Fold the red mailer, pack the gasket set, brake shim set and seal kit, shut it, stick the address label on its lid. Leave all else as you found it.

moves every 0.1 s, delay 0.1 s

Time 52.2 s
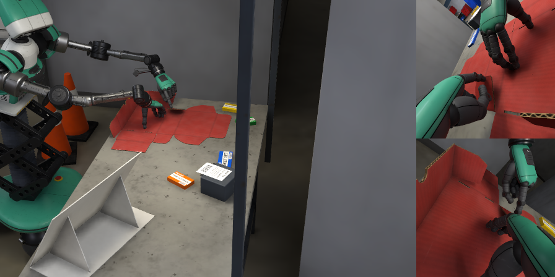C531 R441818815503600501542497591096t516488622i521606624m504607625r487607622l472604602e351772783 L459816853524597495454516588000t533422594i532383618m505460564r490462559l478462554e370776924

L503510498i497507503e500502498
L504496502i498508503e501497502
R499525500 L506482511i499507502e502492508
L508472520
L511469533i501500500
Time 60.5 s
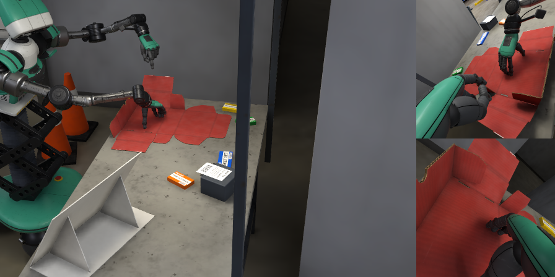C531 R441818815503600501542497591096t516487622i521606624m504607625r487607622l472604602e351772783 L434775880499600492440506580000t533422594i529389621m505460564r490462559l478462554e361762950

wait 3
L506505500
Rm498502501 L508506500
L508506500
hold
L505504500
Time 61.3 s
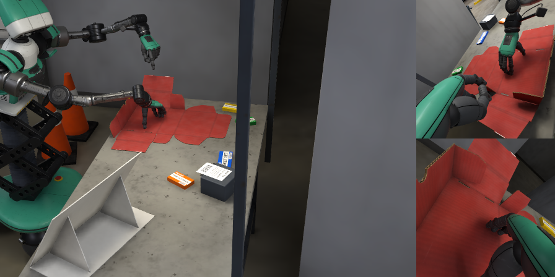C531 R441818815503600501542497591096t516487622i521606624m504607625r487607622l472604602e351772783 L435776880498600492440506580000t533422594i529390621m505460564r490462559l478462554e362762949

hold
hold
hold
hold
hold
hold
hold
Rm498501502
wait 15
Rm498501503
hold
hold
hold
Rm498501501
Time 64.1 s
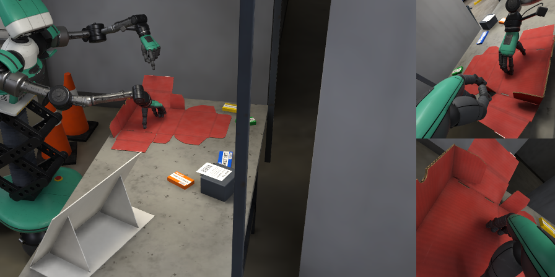C531 R441818815503600502542497591096t516487622i521606624m504606626r487607622l472604602e351772783 L435776880499600492440506580000t533422594i529390621m505460564r490462559l478462554e362762949

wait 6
Rm498501501
hold
hold
hold
hold
Rm499501501
Lt500501501
Lt499511513i499501501m500501509
Lt495534527i497503502m500494535r500499501l500500501
Lt489570529i496504503m500469555r500499503l500500503
Lt487568518i496504502m500436549r500498506l501500503
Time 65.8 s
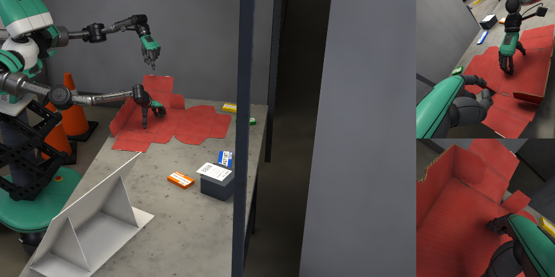C531 R441818815503600501542498591096t516487622i521606624m504607624r487607622l472604602e351772783 L435776880498600492440506580000t532434608i527391622m506462577r490462559l478462554e362762949

Rm498501502 Lt487552503m501441525l501499504
Lt492529495r500498504
Lt496514496m501488498r500499501l500499502
Lm500496499r500500501
R499523499m499501503 L504504498m500498500
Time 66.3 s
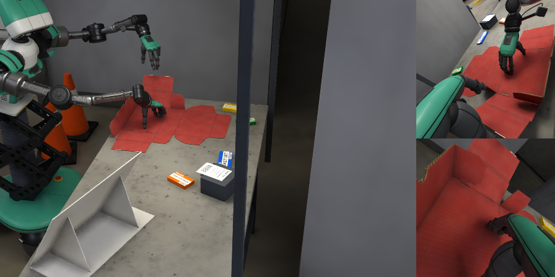C531 R441818815503600501542498591096t516487622i521606624m504607625r487607622l472604602e351772783 L435776880498600492440506580096t516510624i523396625m506396625r490460566l479462559e362762949

R499505499 L504508481501506500500
R498481498 L505513459502514500500e517500474
R498457498t501501501 L504515443503519499500
R497438497t498498501m501499499 L500513440503520498500
R486443492499503500500t497497500m501499498 L497512442503520498500
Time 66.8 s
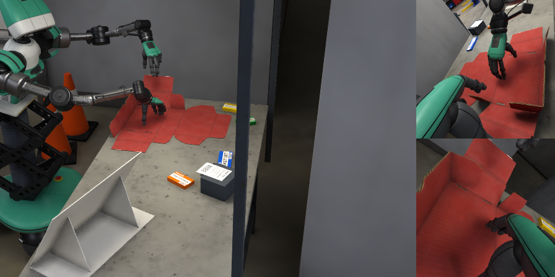C531 R441810814500600500542500591096t518491623i521606624m503608627r487607622l472604602e351771781 L437780867497600494453504588096t515512623i523396625m506394625r490460566l479461560e368762940

R474456484500506499500m501499498 L498513444502519498500
R463477474500509498500e473523449 L500518445502518498500
R455493468501511498500 L501522446502518498500
R449502466501512498500 L500533458502514499500
R446504465501513498500 L499545475501508499500
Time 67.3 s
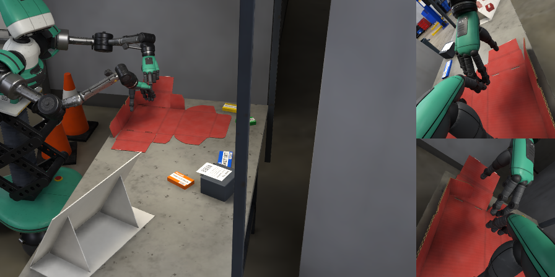C531 R427791806504600499552499585096t515488623i521606624m504606625r487607622l472604602e341775762 L436788839499600500485500599096t515512623i523396625m506394625r490460566l479461560e375762915

R446503466500513498500 L500557491500503499500e496522493
R446504466500513498500 L501560499e495524500
R446504466501513498500 L501553500
R446504464501513497500 L500541500
R451503468500512498500 L499524500
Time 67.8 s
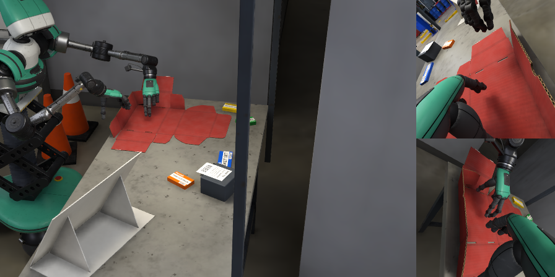C531 R400793789509600498570494571096t515488623i521606624m504606625r487607622l472604602e313783740 L436813832500600501493499600096t515512623i523396625m506394625r490460566l479461560e374771908

R459503474500510499500 L499511500
R466503478500508499500e445467479
R473503482500506499500
R484502490 Lm501501501
hold
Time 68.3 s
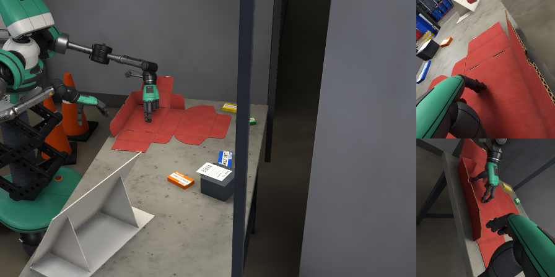C531 R380794776514599497581491558096t515488623i521606624m504606625r487607622l472604602e282770727 L436818832501600499493501600096t515512623i523396625m506393625r490460566l479461560e373774909

hold
hold
R500500499500501500500
hold
L499507501
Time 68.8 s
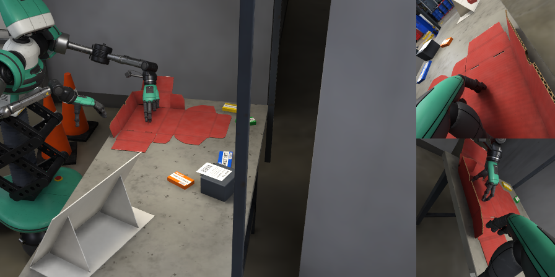C531 R379794775513599497581491558096t515488623i521606624m504606625r487607622l472604602e280767727 L436818832501600499493501600096t515512623i523396625m506393625r490460566l479461560e373774909

R501501500 L500510501t499500500m501501501
L500513501
L499515501
L499516501
L500517502t499498499
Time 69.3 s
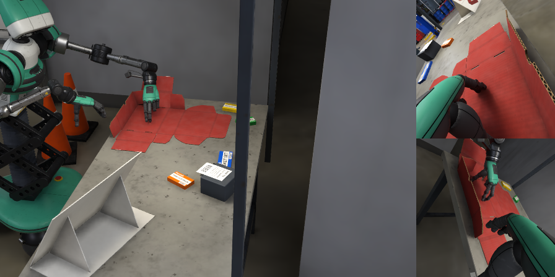C531 R378793775514599497581491557096t515488623i521606624m504606625r487607622l472604602e280767727 L436818832502600498493502600096t515514622i523396625m506394625r490460566l479461560e373775909

L500518502t500496500
Lt500495501
Lt500493502m500500502
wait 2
Rl500499501
Rt510502501i500505498m500502500 Lt499494501
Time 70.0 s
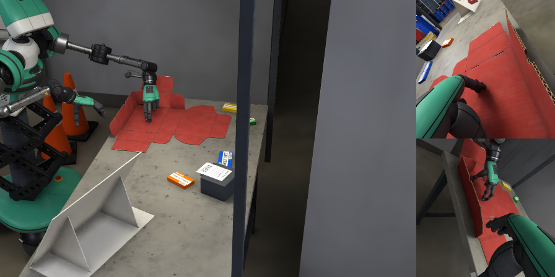C531 R378794775514599497581491557096t515488623i521606624m504606625r487607622l472604602e280767727 L436818832502600498493502600096t515513622i523396625m507393625r490460566l479461560e373775909

Rt541532500i502515493m500510498r500506498l500501500 Lm500501502
Rt558563484i504529482m500524494r498514495l497504497
Rt545586464i505528480m500538483r497528485l493512491
Rt502586453i504523479m500534480r496529480l490517485 Lm499501502
Rt480557466i502510489m500516488l491514487 Lm499502503
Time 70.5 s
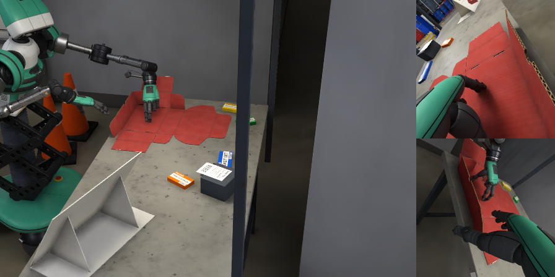C531 R378793776514599497581491557061t581562599i526636605m504640614r485629612l468610599e280767727 L436818832502600498493502600096t515513622i523396625m507393625r490460566l479461560e373775909

Rt483522488i500503496m500508492r498507494l495509491
Rt492504500i501500500m500499501l497504495
Rt496494509i501491508m500467519r501484512l499498501
Rt489488514i502481515m501411513r504429517l504466516
Rt480483515i502476516m501396468r507400482l513428501
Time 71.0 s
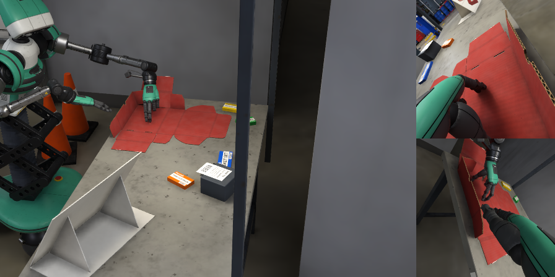C531 R378793776514599497581491557019t558597582i527634607m504629620r483630610l461616593e280767727 L436818832502600497493503600096t515513622i523396625m506393626r490460566l479461560e373775909

Rt479485509i502484509m501431439r506421448l516425466
Rt485491503r503469443l507456450 Lm499502501
Rt492496501i500499500l505490467
Rt498497500i500501499m500500495r500501490l503501488
Rt500498501l501501496
